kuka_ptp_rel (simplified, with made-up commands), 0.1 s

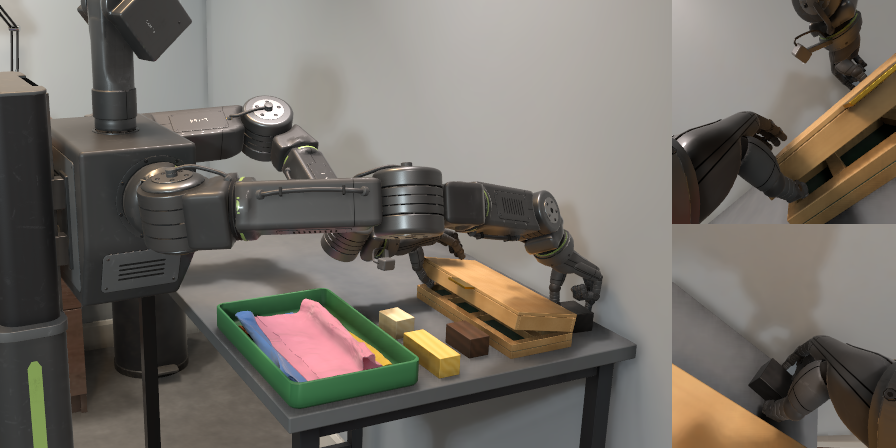R joints 97 34 -116 58 -98 41 -140, 720 -290 829, 4 0 -100, 99 -10 4, 31, tips 13 9 104, 13 69 105, 5 36 62, -8 34 56, -18 33 50. L joints 96 -1 -117 93 18 -81 116, 590 -102 861, 62 -3 -79, -79 4 -62, 60, tips 13 -3 104, 17 -76 106, 3 -76 105, -11 -76 102, -23 -78 91. Torso joints 594. Base. Camera -332 -1399 1412, 46 84 -29, 88 -47 2

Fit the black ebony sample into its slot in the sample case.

R: GRIP(26.5)
R: SET_thumb({thumb_x 0.1, thumb_y 5.6, thumb_z -0.1})
R: SET_index({index_x -0.1, index_y -5.4, index_z 0.0})
L: GRIP(58.9)
